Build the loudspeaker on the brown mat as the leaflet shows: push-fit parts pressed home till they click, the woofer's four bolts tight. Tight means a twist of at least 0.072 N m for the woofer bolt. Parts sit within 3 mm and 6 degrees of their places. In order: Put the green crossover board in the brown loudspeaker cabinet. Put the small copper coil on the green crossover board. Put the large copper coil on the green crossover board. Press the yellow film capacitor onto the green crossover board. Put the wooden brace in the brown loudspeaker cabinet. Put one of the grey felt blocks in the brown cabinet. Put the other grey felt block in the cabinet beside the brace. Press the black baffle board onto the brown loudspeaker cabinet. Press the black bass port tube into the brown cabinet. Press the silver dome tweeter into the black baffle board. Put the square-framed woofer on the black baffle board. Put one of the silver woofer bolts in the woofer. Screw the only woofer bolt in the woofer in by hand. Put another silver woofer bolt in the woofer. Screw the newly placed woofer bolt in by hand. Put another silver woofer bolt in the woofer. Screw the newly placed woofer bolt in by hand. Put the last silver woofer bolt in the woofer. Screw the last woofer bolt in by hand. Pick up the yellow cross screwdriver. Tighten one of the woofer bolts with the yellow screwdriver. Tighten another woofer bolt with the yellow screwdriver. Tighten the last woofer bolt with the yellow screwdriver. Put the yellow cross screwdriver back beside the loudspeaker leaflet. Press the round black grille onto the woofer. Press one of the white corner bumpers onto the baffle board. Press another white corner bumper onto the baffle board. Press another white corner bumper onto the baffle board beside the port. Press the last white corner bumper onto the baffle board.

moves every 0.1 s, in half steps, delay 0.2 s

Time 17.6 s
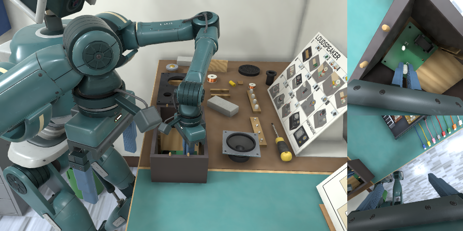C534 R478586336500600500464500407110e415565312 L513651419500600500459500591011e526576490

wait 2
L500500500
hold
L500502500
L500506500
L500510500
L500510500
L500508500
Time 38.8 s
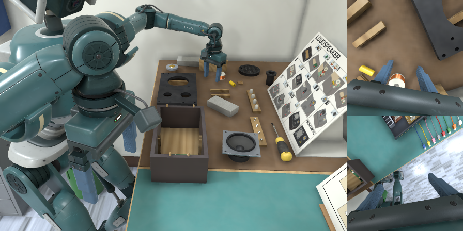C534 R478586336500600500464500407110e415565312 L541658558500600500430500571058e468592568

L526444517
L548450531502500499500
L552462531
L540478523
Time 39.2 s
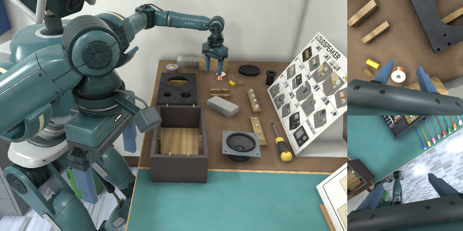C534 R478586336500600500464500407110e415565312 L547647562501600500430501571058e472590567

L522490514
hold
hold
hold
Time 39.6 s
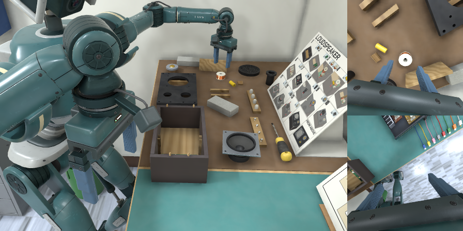C534 R478586336500600500464500407110e415565312 L552644565501600500430500571058e477588566

hold
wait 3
L498520501
L498542501501500502500
L500550500
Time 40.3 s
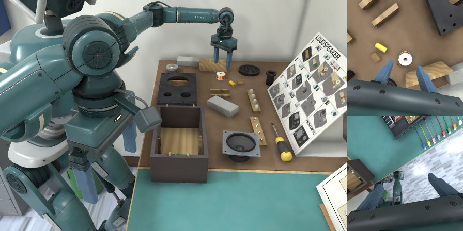C534 R478586336500600500464500407110e415565312 L552645565501600501430500571058e477588566

L500548500
L500540500
L500532500
L500518500
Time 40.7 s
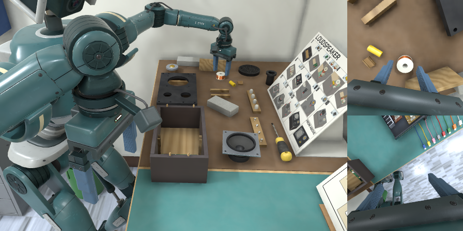C534 R478586336500600500464500407110e415565312 L552656565500600501430499571058e478588565

hold
hold
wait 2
L500500500500500500460
L500500500500500500460
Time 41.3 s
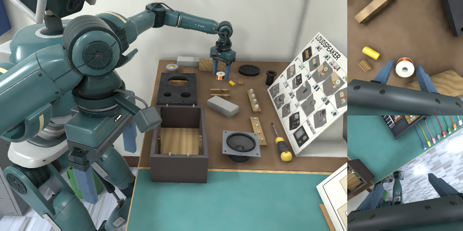C534 R478586336500600500464500407110e415565312 L552658565500600501430499571058e479588565

L500500500500500500460
L500500500500500500460
L500500500500500500490
L500500500500500500490
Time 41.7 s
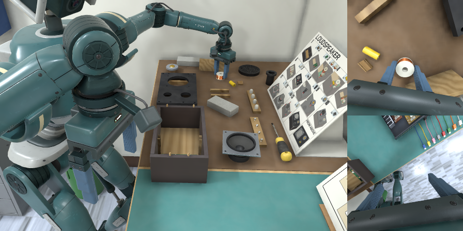C534 R478586336500600500464500407110e415565312 L552658565500600501430499571042e479588565

L500486500500500500490
L500460500
L498436492
L494422483
L488430461
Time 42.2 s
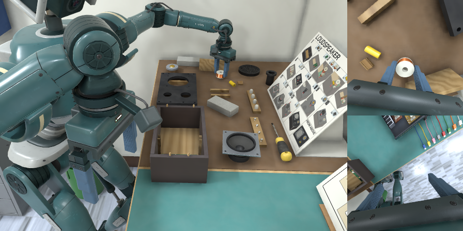C534 R478586336500600500464500407110e415565312 L552652565500600501430499571042e478588566

L481454432
L475474408
L471484401
L470486399498500501500
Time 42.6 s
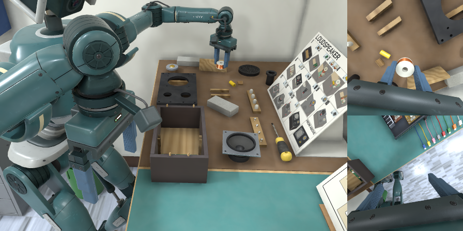C534 R478586336500600500464500407110e415565312 L549640554500600501430499571042e475588566

L471486396
L471486396
L471486396
L471486396
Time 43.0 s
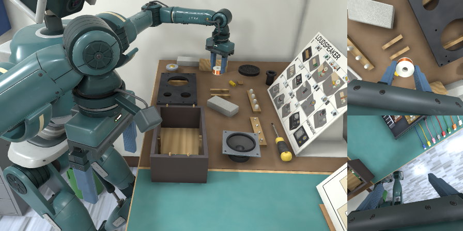C534 R478586336499600500464500407110e415565312 L542636529500600501430499571042e478587565

L471486396
Re500502500 L471486396e546478476
L470486399e550470470
L472482398
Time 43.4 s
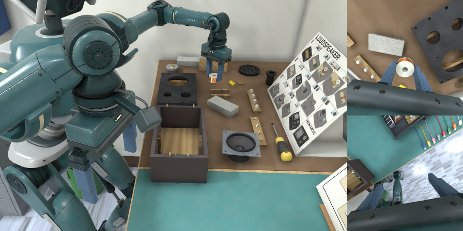C534 R478586336500600500464500407110e416565312 L537634509500600501430499571042e487585561

L470486397
L471486396
L472486398498500501500
L471484396e559460433
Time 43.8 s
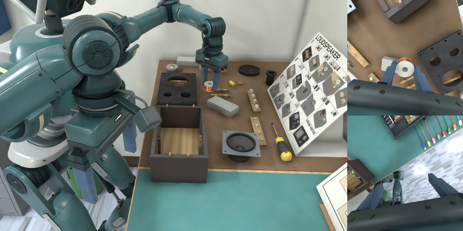C534 R478586336500600500464500407110e416565312 L530630484500600501430499571042e500578552

L472484398
L473484400
L472486398
L472486398
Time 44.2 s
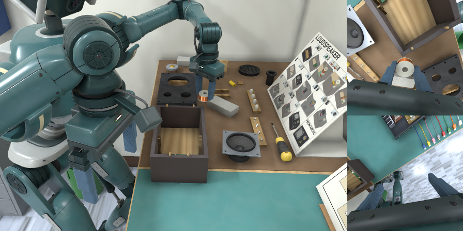C534 R478586336500600500464500407110e416565312 L525627464500600501430499571042e512570535

L471484396e536472402
L470484397e526470400
L470484399e519476398
L472488403e513484401
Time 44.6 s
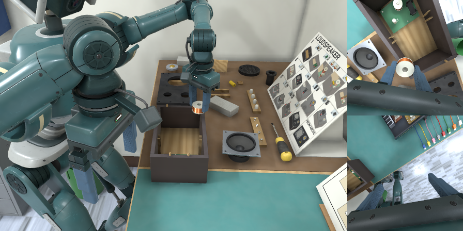C534 R478586336499600500464500407110e416565312 L518624439500600501430499571042e520564513

L475494408e508490408
L481508432498500501500e504498432
L491528467
L499532494
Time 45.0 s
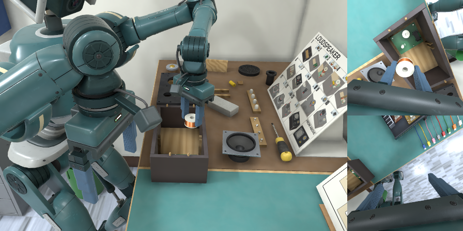C534 R478586336500600500464500407110e416565312 L513623421500600501430499571042e522562493

hold
L501502502
hold
hold
